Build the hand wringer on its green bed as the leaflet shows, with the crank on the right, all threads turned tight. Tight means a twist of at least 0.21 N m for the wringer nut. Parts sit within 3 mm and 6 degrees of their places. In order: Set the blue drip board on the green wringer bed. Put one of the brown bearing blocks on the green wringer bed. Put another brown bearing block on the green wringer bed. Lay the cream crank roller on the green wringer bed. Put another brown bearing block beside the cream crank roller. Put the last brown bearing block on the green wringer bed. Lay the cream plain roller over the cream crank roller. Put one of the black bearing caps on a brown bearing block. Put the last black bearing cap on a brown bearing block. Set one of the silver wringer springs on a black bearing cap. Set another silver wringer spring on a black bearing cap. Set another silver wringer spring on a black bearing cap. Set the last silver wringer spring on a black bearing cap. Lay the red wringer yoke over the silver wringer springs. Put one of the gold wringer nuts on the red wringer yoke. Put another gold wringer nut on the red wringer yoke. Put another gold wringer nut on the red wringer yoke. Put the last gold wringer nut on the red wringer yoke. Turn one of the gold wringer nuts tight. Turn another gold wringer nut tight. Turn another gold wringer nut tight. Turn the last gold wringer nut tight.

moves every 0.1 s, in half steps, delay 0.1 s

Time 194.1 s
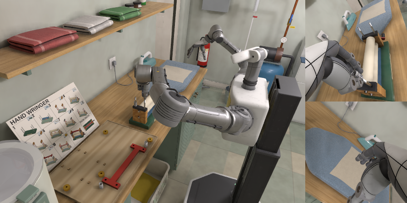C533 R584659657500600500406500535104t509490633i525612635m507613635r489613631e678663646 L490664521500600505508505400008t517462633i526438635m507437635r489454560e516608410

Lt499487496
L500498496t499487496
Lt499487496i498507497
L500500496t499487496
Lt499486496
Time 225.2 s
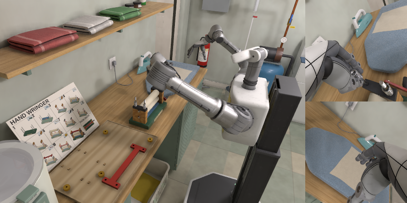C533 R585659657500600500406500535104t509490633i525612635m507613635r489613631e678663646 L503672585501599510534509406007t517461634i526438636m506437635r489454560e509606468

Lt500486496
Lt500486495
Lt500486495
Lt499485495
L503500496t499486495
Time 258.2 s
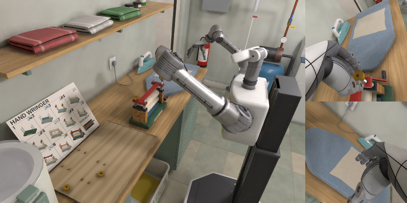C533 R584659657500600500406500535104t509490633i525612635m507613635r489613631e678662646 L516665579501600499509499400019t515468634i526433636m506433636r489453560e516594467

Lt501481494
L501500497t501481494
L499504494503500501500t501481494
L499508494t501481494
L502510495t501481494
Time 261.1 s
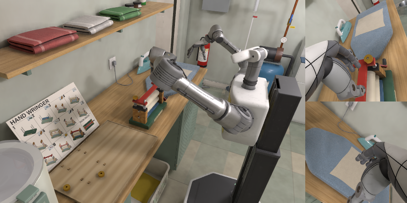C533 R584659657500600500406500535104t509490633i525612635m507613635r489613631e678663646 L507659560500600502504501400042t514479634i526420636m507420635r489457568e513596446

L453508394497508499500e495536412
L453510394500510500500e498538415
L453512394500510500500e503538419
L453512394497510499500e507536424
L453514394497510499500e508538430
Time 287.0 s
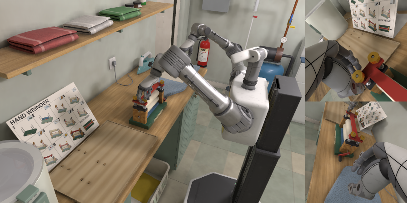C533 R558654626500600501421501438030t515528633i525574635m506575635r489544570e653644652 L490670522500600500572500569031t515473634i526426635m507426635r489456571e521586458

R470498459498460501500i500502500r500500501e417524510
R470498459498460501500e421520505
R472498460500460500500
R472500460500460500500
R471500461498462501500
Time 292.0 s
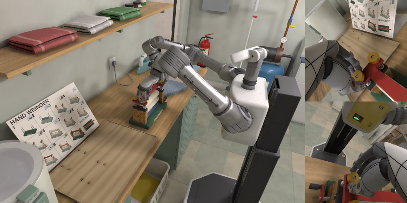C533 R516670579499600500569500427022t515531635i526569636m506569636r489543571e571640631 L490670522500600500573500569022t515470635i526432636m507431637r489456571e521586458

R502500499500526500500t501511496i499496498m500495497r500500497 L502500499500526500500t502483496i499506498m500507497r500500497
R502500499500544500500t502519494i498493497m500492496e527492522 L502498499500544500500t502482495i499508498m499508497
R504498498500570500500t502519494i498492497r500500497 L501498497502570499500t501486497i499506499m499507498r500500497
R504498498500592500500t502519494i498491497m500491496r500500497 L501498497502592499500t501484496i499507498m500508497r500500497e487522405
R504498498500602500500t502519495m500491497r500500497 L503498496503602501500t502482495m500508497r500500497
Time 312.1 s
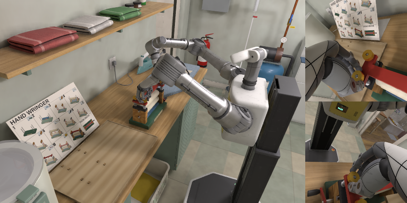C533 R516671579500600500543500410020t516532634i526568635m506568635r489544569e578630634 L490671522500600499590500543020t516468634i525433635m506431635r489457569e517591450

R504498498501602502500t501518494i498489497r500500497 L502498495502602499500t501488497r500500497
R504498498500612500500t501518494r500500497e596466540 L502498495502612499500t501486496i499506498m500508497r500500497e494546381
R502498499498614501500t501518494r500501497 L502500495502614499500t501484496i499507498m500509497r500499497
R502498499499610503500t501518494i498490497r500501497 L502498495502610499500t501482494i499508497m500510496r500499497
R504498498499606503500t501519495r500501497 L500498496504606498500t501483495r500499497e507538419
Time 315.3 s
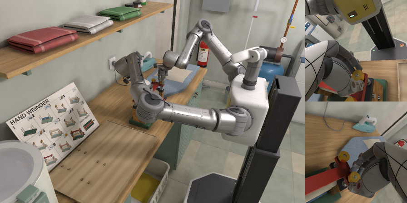C533 R516671578500600500477500597022t515531634i526569636m506571636r489546560e580596616 L489671522500600500403500477022t516468634i527431635m508428636r488454560e498630442

R504498500498400501500t500498500i500502500m500502500e568536577 L504498498500398500500t500502500i500499500m500499500e526476407
R504498500498392501500t499496500i500504500m500504500 L502498499502390499500t499503500i500498499m500497500
R504498500498390501500t500497500m500504500 L504498498502390499500i500498499e541458411
R504498503498390501500i500503500m500502500r500499503 L504496498503390501500
R502498504496394502500r500498506e575538553 L504496498503392501500
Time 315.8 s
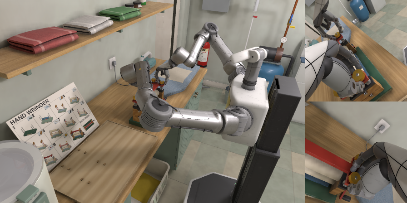C533 R516671578501600501411501545030t515528634i526573636m506574635r489546560e597604634 L489671522500600498455498411028t515471634i526427635m507426636r488454560e505622420

R502498504496398502500r500497507 L506498499503396501500r500500501
R502498504496402502500r500499505 L506498499503402501500t500501500r500502505
R499498503496404502500i499500500r500499504 L504498500503404501500i500500501r501503507
R499498503496406502500r500500503e493532513 L503498501504404503500r501503507
R498498501498404501500r500500503e466556513 L503500501502402504500t500501501r501501506
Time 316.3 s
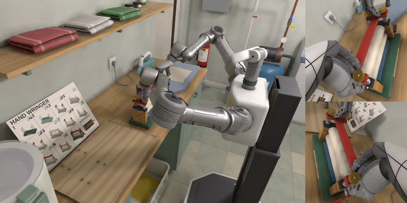C533 R517671578501600501410501457030t515528634i526574636m506575635r489544568e610611642 L490671521501600498542498409029t515472634i526426635m507425636r489456564e514610411

R500500500497398499500 L503500501501396502500r500500504
R502500499499394498500 L501500502500392500500e486466584
R501498497499390498500r500500501 L501498502501390502500m500499500
R500496496498388496500 L503498501499390503500i499499500r500500501e493456616
R502498495498390496500 L502498499496388502500
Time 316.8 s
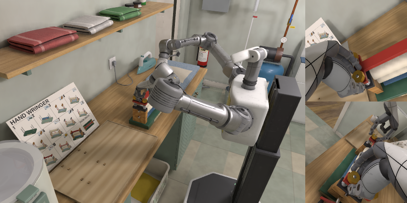C533 R516671579499600501478501402031t515527634i525574636m506575635r489544571e597623643 L490671522501600501598499478030t515473635i526426636m507425636r489457571e512603427

R503498496501396497500 L502496499496394502500
R501498497501418497500 L504498498496418502500
R502498495501444497500e446510463 L504498498498446501500e506488563
R503498494501472497500 L504498498498472501500
hold
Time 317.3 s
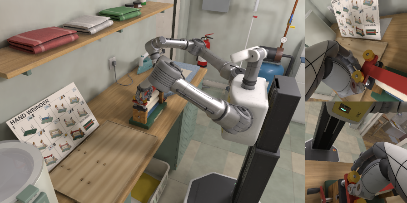C533 R516671579499600499554500416031t515528634i525574636m506575635r489544571e577630634 L490671522500600501585500553031t515473635i525425636m507425636r489457571e513596449

hold
R502498499502500499500
hold
hold
L503498496
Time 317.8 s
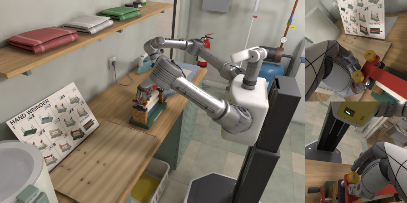C533 R516671579500600500557500418031t515528634i525574636m506575635r489544571e576630633 L490671522500600500582500557031t515473635i525425636m507425636r489457571e513596451

L503498496
L503498496500498500500
L501500497
hold
Ri500499500 Lt500498500i500501500m500501500
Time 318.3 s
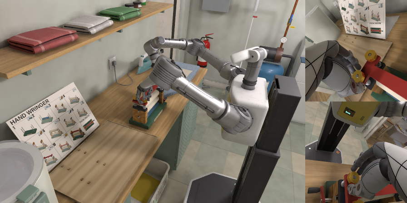C533 R516671579500600500557500418031t515528634i525574636m506575635r489544571e576630633 L490671522500600500582500558031t515473635i525425636m507425636r489457571e513596451

R502500499t501503500i500495500m500496500 Lt501495500i500504500m500504500
Rt501507500i500492500m500493500 L502498499500502500500t501494500i500508500m500508500
R502500499500502500500t502510500i500494500m500490500 Lt501494500i500506500m500506500
R502498499500504500500t501504500i500499499m500495500 L501498497500502500500t500500499i500506500m500506500
R502498499500506500500t500501500i500496499m500499500 L501498497502506499500t501493498i500503499m500502499
R502500499500508500500t501507498i499492498m500497498r500500499 L502498499502510499500t501486496i499505498m499505497r500499497
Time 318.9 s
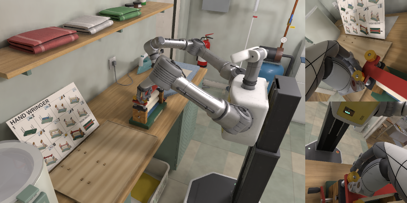C533 R516671579500600500556500417021t515532635i526570636m506568636r489544571e576630633 L490671522500600500582500557022t515470635i525431636m507432636r489457571e513596451

R502500499501522502500t501514496i499489498m500493497r500500497 L504498498500522500500t502478494i499508497m499507496r500500497
R502498499501540502500t501517495i498489497m500493497 L504498498500540500500t502479494i499509497r500500497
R504498498500566500500t501517495i498489497m500493497r500500497e550486530 L501498497500566500500t502480494m500507497r500500497
R504498498500592500500t502518494i498488496m500493497r500500497 L501498497500592500500t502481494i498510497m500508497r500500497
R504498500501610502500t502518494r500500497 L503498496502608499500t502480494r500500497e496540389
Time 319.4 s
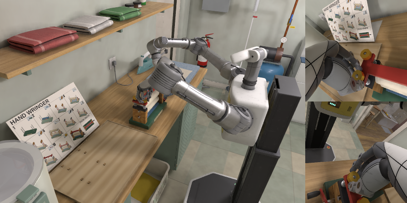C533 R516671579500600500530500405019t516533634i526569636m507567635r489544568e583628637 L490671522501600499595500530019t516468634i526432635m506433635r489456568e512598443

R504498500499614503500t502518494r500500497 L502498495503614501500t502480494r500499497
R504498498499612503500t502518494r500501497e587458524 L502498495503612501500t501481494r500499497
R504498498499608503500t502518494r500501497 L500498496502608499500t501481494r500499497
R504498498499604503500t502518494i497489497r500501497 L500498496502604499500t501482494r500499497e515528434
R505498497497600504500t502518494r500501497 L498498496504602498500t501482494
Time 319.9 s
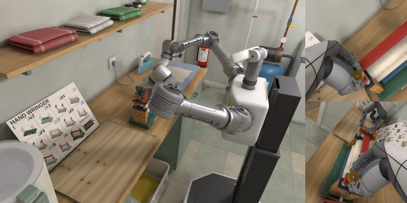C533 R516671579501600501438502422018t516533634i527568636m507566635r489545563e605619644 L490671522500600498579499438019t516467634i526431636m506432635r489455563e512608417

R504498495499598503500t502519494 L498498496504600498500t501482494r500499499
R503498494499598503500t502518494r500501499 L498498496502596499500t501482495r500499499e481544494
R502498495501596502500t502518494r500501499 L498498496502594499500t501482495e462574509
R502498495501600502500t502518494 L498498496502600499500t501482495
R501498493503608501500t502518494e422462451 L499498498501608497500t501482494
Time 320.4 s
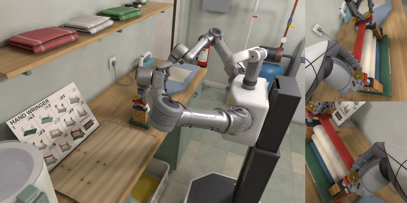C533 R517671579501600499400501497018t516533634i526569636m507567635r489546560e606614642 L490671522499600499503499400019t516467634i526431636m506432635r489454560e510617411

R501498493503614501500t502518494 L497498499501614497500t500483494i498512496
R499496494502614499500t502518494 L500498500501616497500t500483494
R499496494502614499500t502518494e406460416 L500498500499616498500t500483494e460538613
R499496494504614498500t502518494e415454407 L500496500497614499500t500483494e471518621
R499496494504594498500t502519495e437448411 L500496500497596499500t500483495e484504603
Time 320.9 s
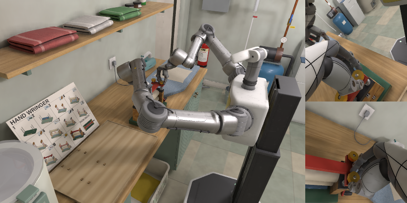C533 R517671579500600498443501582019t516532634i526568636m507566635r489546560e586604628 L490671522499600501418500443018t516466634i526431636m506432635r489454560e500631431

R499496494504568498500t502519495e462454427 L502496499499568498500t500483495
R499496494503538501500t502519495 L502496499497538499500t500483494
R499496494503516501500t502519494 L502496499498516501500t500483495i498511497
R498496496t502518494 Lt499488496i498508497m501507497
Rt502518494 Lt499488497i498508498m501506498
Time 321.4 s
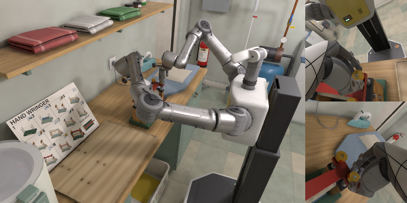C533 R517671578500600500492500600019t516533634i526569636m507567635r489546560e578595614 L490671522500600500400501492018t516466634i526431635m506432635r489454560e498632446

Rt502518494 Lt499488497
Rt502518494 Lt499487497
R502498499t502518494 Lt499487496
Rt502518494 Lt499487496
Rt502518494 Lt499488496
R501498497t502518494 Lt499488496
R502498499t502518494 Lt499488496
Rt502518494 Lt499488496
Rt502518494 Lt499488497
Rt502519494 Lt499488497
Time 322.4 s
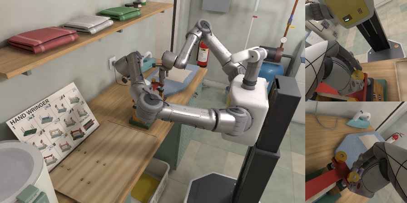C533 R517671578500600500492500600019t516533634i526568636m507566635r489546560e578595614 L490671522500600500400500492019t516467634i526431636m507431636r489454560e498632446

Rt501516495i499490497m500495498 Lt499490498i499508498m500506498
R501498497500492500500t500507498i500496499m500498499 L501498497500492500500t500496499i499503499m500502499
R498498496500480500500t500499500i499500500m500501500 L501498497500480500500t500500499i500499500m500499500
R498498496500456500500i499501500 L501498497500456500500t500501500
R498498496500434500500t500499500 L501498497500434500500i500499500m500499500
R501498497500414500500t500499500i500501500m500500499 L503500496500412500500t500501500e516482419
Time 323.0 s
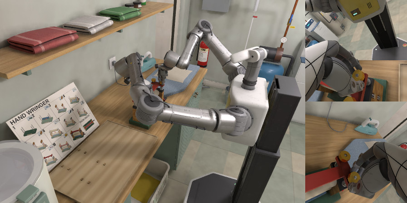C533 R516671578500600501471499596022t515531634i525570636m507569635r489546560e580596617 L489671522500600500404500471023t515469634i526429636m507430636r489454560e498631442

R504498498498400501500t500498500i500502500m500501500 L503500496500398500500t500502500i500498500m500498500
R504498500498394501500t499495500i500506500m500505500r500499502e578542581 L503498496503392501500t499504499i500495499m500495499r500501502
R505500502498392501500t499496500i500504499r500499506 L504498498503390501500t499503500i499496499r500501506
R503500501498392501500t500498500m500504500r500499507 L504498498503390501500m500498499r500501506
R504500503498390501500m500501500r500499506e575540553 L504498498503390501500i500501500r500501506e545446443
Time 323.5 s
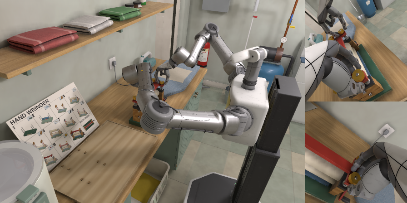C533 R517671578501600501407500536032t515526634i525575636m506574635r489545564e597605634 L489671521500600498464498407031t515472634i525425635m507424635r489455564e505624419

R502498504496394500500t500501500r500499505 L506498499503394501500m500501500r500501505
R502498504496400500500r500499504 L506498499503400501500r500501505
R499498503496404500500r500499503 L506500499503402501500r500501503
R496498502498406501500e490526507 L504500500504404503500
R498498501497404499500 L503500501502402504500
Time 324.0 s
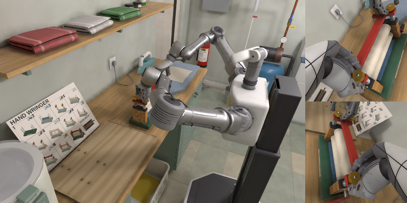C533 R517671579500600501415501448031t515527634i525575635m506574635r489544571e610611643 L490671521501600499552499415031t515473634i526426635m507425635r489456571e513613411

R501498497497398499500 L503498501501398502500e486472564
R501496497496392497500i500499500 L503498501498392501500
R501498497498392496500 L501500502498390501500
R502498495498390496500 L501500502498390501500e491460616
R502498495500390496500 L502498499496390502500
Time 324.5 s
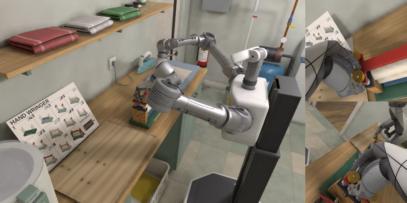C533 R516671579498600501490501400031t515527634i525574635m506574635r489543571e597622642 L490671522501600501600499490030t515473634i526426635m507426635r489456571e510606427

R503496494500400496500 L504496498496400502500
R503498494500424496500 L504498498496424502500
R502498495501452497500 L504498498496452502500
R503496494503478496500 L504498498498478501500
R504496495e487498489 L504498498498492501500
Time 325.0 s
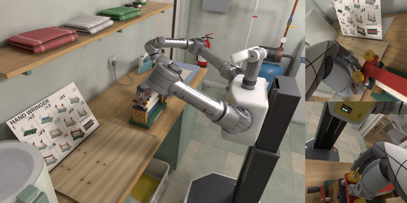C533 R516671579499600499555500416031t515527634i525574635m506574635r489543571e578629634 L490671522500600500584500554030t515473634i526426635m507426635r489456571e510600448

Re494494492
R502498499500500500500 Le501498506
hold
hold
Rt500502500i500497500m500497500 Lt500497500i500502500m500502500
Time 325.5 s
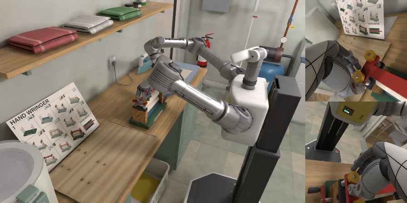C533 R516671579500600500556500417031t515527634i525574635m506574635r489543571e577628633 L490671522500600500583500556030t515473634i526426635m507426635r489456571e511599450

R503498496t501506500i500494500m500494500 L503500496500502500500t501494500i500506500m500506500
R503498496502502499500t501509500i500491500m500491500 Lt501491500i500509500m500509500
R503498496502504499500t501506500i501500500m500495500 L501498497500504500500t500499500i500504500m500503500
R502498499500506500500t500500499i500499500m500499500 L502498499500506500500t500495498i499499499m500499499
R502500499500512500500t501507497i499495498m500497498r500500499 L502500499502512499500t501488496i499501499m500502498r500500497
R502500499500530500500t501513496i498491498m500494497r500500497 L504498498502528499500t502481494i499505498m500506497
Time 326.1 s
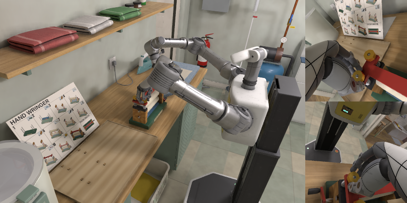C533 R516671579500600500553500415022t515531635i526571636m506568636r489543571e577628633 L490671522500600500585500553023t515470635i526431635m507430635r489456571e511599449

R502498499500550500500t501513497 L502496495500550500500t501483495r500500497
R504498498501576502500t501513497i499491498r500500497e562484535 L500498496500578500500t501483495i499507498m499508497r500500497
R504498498501600502500t501514496i499490497m500494497r500500497 L500498496502600499500t501483495i499507498r500500497
R504498498501612502500t501516495i498489497m500493497r500500497e595464538 L501496493503610501500t501483495r500500497e503540385
R504498498499612503500t501517495r500500497 L499498494503612501500t501483495r500499497
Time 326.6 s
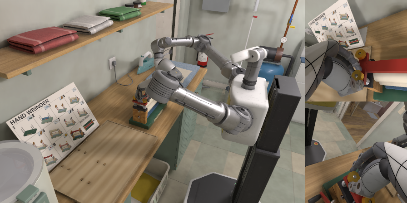C533 R516671579501600501503501400019t516533634i526569636m507567635r489544567e590624640 L490671522501600499600499503019t516467634i525432635m506431634r489456566e510604435

R504498500499608503500t501517495r500501497 L499498494503610501500t501483495r500499497
R504498498499602503500t501517495r500501497e567450503 L499496494503604501500t501484495r500499497e515534420
R504498498499600503500t501517495r500501497 L498496496503600501500t501484495
R504498495499598503500t501517495r500501498 L498498496502598499500t500484495r500499498
R504498495499598503500t501517495 L496498497504598498500t500484495
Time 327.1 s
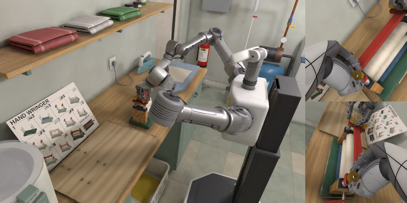C533 R516671579502600501421502439019t516533634i526569636m507567634r489545562e608613643 L490671522500600499561499421019t516467634i526432635m506430634r489455562e512612413

R503498494500598504500t501517495r500501499e480482483 L496496497504598498500t500484495r500498499e475554500
R503498494502600504500t501517495r500501499 L496496497502600499500t500484495e458580520
R501498493501606502500t501517495 L496498497502606499500t500483495
R501498493501612502500t501516495 L497496499502612499500t500484495
R499498494503614501500t501517495e407454427 L498496501502614499500t500484495
